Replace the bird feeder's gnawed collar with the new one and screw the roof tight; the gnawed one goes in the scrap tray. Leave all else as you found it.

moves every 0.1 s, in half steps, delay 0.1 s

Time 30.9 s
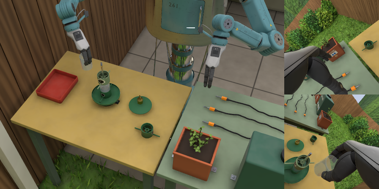C550 R429774530500600500547500412043t515516624i521575626m504574625e420744619 L565770503500600500527500596096t515512623i521394624m504394625e634758538

R464600492
R469600492
R469602494
R470604496
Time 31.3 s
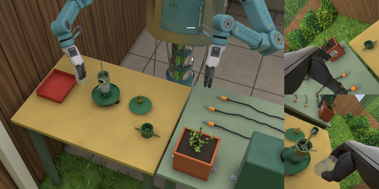C550 R422793528500600500547500412043t515516624i521575626m504574625e422750618 L565770503500600500527500596096t515512623i521394624m504394625e634758538

R470602498
R470598498
R471596500
R479582500
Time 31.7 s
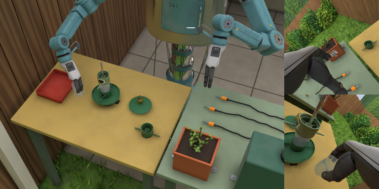C550 R415817528500600500547500412043t515516624i521575626m504574625e429759611 L565770503500600500527500596096t515512623i521394624m504394625e634758538

R489560499
R496540499
R498530501
R500520500
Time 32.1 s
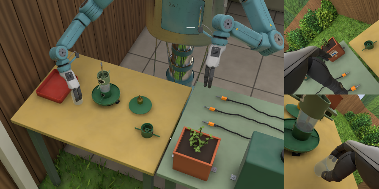C550 R413829528500600500547500412043t515516624i521575626m504574625e433762607 L565770503500600500527500596096t515512623i521394624m504394625e634758538

hold
hold
hold
R500502500t500507499i500496499m500497499
Rt500499500i500499500m500499500
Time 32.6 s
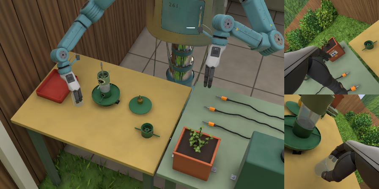C550 R413831528499600500547500412043t515516624i521575626m504574625e433762606 L565770503500600500527500596096t515512623i521394624m504394625e634758538

Ri500501500m500501500
Rt500499500i500502500m500502500
Rt500499500i500503500m500503500
R498498501t500498500i500503500m500503500
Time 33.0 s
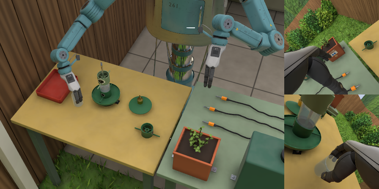C550 R413831528499600500547500412048t515514624i521577626m504576625e433762606 L565770503500600500527500596096t515512623i521394624m504394625e634758538

R500480500t500492500i500508500m500509500
R500462500t500488500i500513500m500514500
R501452502t500490500
R500448500t500495500
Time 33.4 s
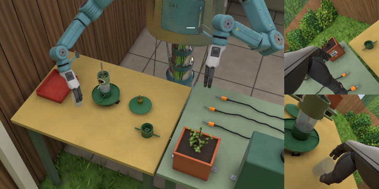C550 R413825528499600500547500412070t515504625i521589626m504589626e431760609 L565770503500600500527500596096t515512623i521394624m504394625e634758538

R500446500497496503500
R504444499493490506500
R512436497490484509500
R523426493485478513500
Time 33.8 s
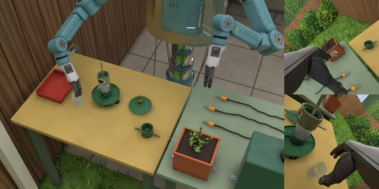C550 R413814528496600497551499414074t515502624i521591626m504591625e428758612 L565770503500600500527500596096t515512623i521394624m504394625e634758538

R533424493482474516500
R540428493482472516500
R548434494484472515500e486476523
R555438497484474515500
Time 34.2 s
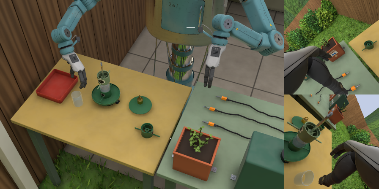C550 R422797525486597481568496427074t515502624i521591626m504591625e424752619 L565770503500600500527500596096t515512623i521394624m504394625e634758538

R563444501482474516500 L500500500
R567456510482474516500
R572472519482474516500
R573492529484474515500
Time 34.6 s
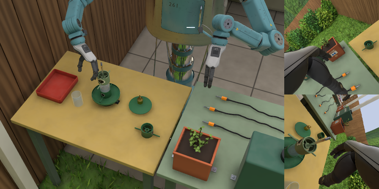C550 R434788526479592467580496440074t515502624i521591626m504591625e422750624 L565770503500600500527500596096t515512623i521394624m504394625e634758538

R567516537484474515500
R555534540483474513500
R537536535486480510500
R522528525491486507500
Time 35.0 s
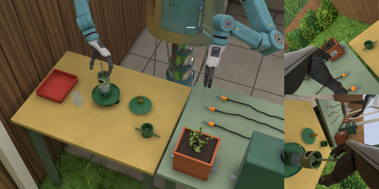C550 R447792534478584450590499457074t515502624i521591626m504591625e422748635 L565770504500600500527500596096t515512623i521394624m504394625e634758538

R510516512
R503506503499498502500
hold
hold
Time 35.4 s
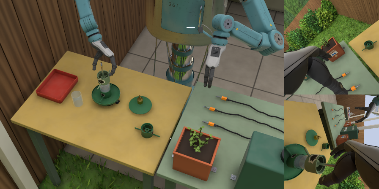C550 R449794535477582448592500460074t515502624i521591626m504591625e422747637 L565770503500600500527500596096t515512623i521394624m504394625e634758538

R500510500t500502500i500498500m500497500
R499522502499500498500t500505500i500496500m500495500
R499534502i500496500
R498538501t500504500i500496500m500495500
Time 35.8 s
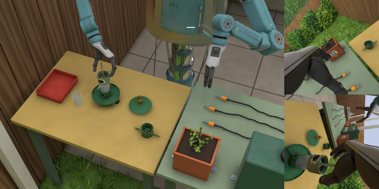C550 R448798536478582448592499460066t515506624i521588626m504587625e423749637 L565770503500600500527500596096t515512623i521394624m504394625e634758538

R500532500t500504500i500496500m500495500
R501522502t500504500i500496500m500495500
Rt500504500i500495500m500495500
Rt500504500i500495500m500495500
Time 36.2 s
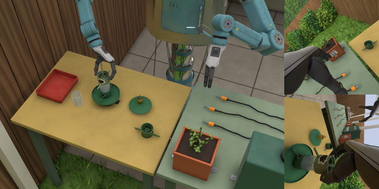C550 R448803536478582448592500460058t515510624i521584626m504582626e424751637 L565770503500600500527500596096t515512623i521394624m504394625e634758538

Rt500504500i500495500m500495500
Rt500499500i500495500m501500500
Rt500504500i500498500m500498500
Rt501513499i500494499m500496499
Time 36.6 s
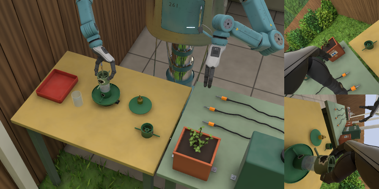C550 R449803536478582448592500460055t515510625i521580626m504580626e424751637 L565770503500600500527500596096t515512623i521394624m504394625e634758538

R500500500t501521497i499489498m500493498
Rt501522497i499487498m500492498
Rt501523496i499485498m500491498
R500486500
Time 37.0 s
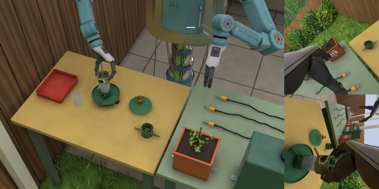C550 R448803536478582448592500460051t515513624i521579625m504579625e424751637 L565770503500600500527500596096t515512623i521394624m504394625e634758538

R500460500
R500434500m501491498
R500418500
R500410500
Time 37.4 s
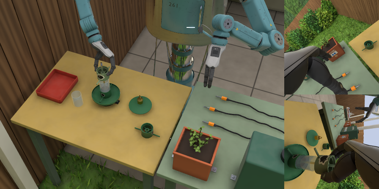C550 R449791536478582448592500460051t515513624i521579625m504579625e421745637 L565770503500600500527500596096t515512623i521394624m504394625e634758538

R500406500
R500412500
R500422500
R492438502
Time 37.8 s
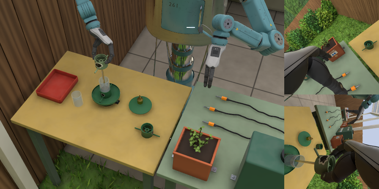C550 R449772536478582448592500460051t515513624i521579625m504579625e417735636 L565770503500600500527500596096t515512623i521394624m504394625e634758538

R477458507500504500500
R457480510500510500500e498478521
R438498516500514500500e509516531
R425514521500516500500e519546536
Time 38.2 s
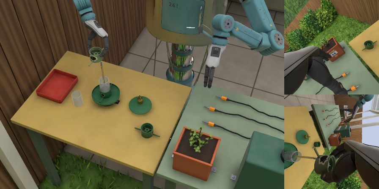C550 R440767538475582449589500455051t515513624i521579625m504579625e417732640 L565770503500600500527500596096t515512623i521394624m504394625e634758538

R415536524500518500500e525556537
R413560525500520500500e528558533
R419576523500522500500e527548530
R425584521501522502500
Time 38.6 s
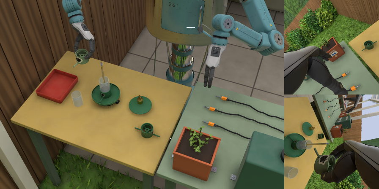C550 R422778543469583453582499443051t515513624i521579625m504579625e423744648 L565770503500600500527500596096t515512623i521394624m504394625e634758538

R429588520501522502500
R433590519501522502500
R433590519500522500500
R432588517500522500500
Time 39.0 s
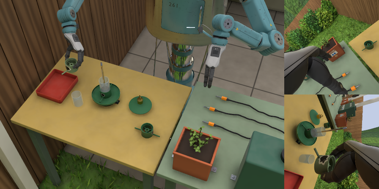C550 R407797548461583459572499431051t515513624i521579625m504579625e428752650 L565770503500600500527500596096t515512623i521394624m504394625e634758538

R430586518501522502500
R430586518501520502500
R430582518499520502500
R432576517498520501500
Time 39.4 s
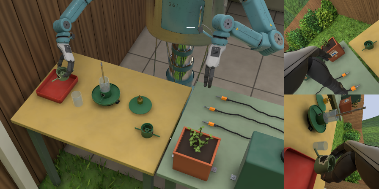C550 R394813551456583464562499422051t515513624i521579625m504579625e430758648 L565770503500600500527500596096t515512623i521394624m504394625e634758538

R446560514500516500500
R463540509500512500500
R481520506
hold
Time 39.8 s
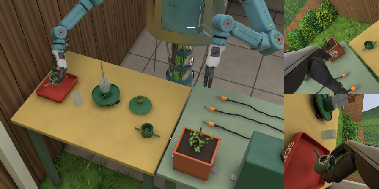C550 R384825554453582469554499416051t515513624i521579625m504579625e434764641 L565770503500600500527500596096t515512623i521394624m504394625e634758538

hold
hold
hold
R500512500
R500524500
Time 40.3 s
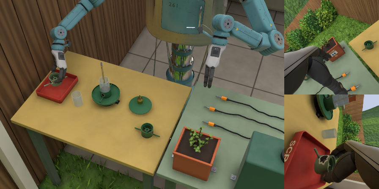C550 R383826554452582469553499416051t515513624i521579625m504579625e434765641 L565770503500600500527500596096t515512623i521394624m504394625e634758538

R501534502498500501500
R501536502
R498532501
R500524500
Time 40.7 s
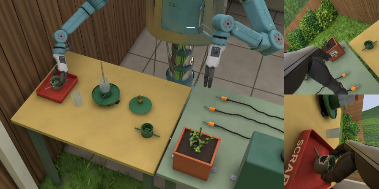C550 R383833555452582468554498416051t515513624i521579625m504579625e436768637 L565770503500600500527500596096t515512623i521394624m504394625e634758538

R500516500
R501510502
R500504500
hold
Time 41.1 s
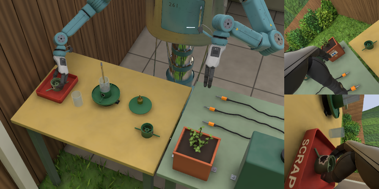C550 R383835555452582468554498416051t515513624i521579625m504579625e437769636 L565770503500600500527500596096t515512623i521394624m504394625e634758538

hold
Rt500522497i500486498
hold
Rt500511499i500493499m500495499
R500502500t501500500i499500500m499500500
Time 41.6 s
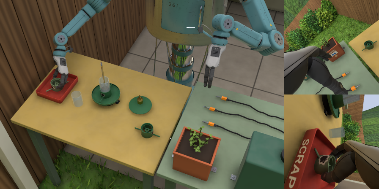C550 R383835554452582468554498416051t514513624i522579625m504579625e437769636 L565770503500600500527500596096t515512623i521394624m504394625e634758538

Rt501499500i499501500m500501500
Rt501499500i500502500m500502500
Rt501499500i500502500m501502500
Rt500498500i500503500m500503500
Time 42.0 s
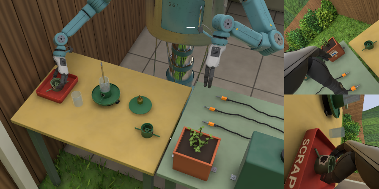C550 R383836554452582468554498416056t515510624i521581625m504581626e437769636 L565770503500600500527500596096t515512623i521394624m504394625e634758538

R500486500t500493500i500508500m500509500
R500464500t500492500i500509500m500510500
R500444500t500494500i500507500
R502438499
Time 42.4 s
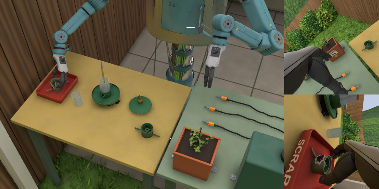C550 R383829554452582468553498415072t515503625i521590625m504590626e435767640 L565770503500600500527500596096t515512623i521394624m504394625e634758538

R511440488
R532446472
R552448456500502500500e481474512
R565448444e484480501
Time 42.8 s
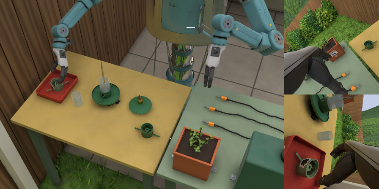C550 R389817549452582469553499415074t515502624i521591626m504591626e432761644 L565770503500600500527500596096t515512623i521394624m504394625e634758538

R574450437499502498500e492496486
R575452435499502498500e503512474
R577456436499502498500
R577460436500502500500
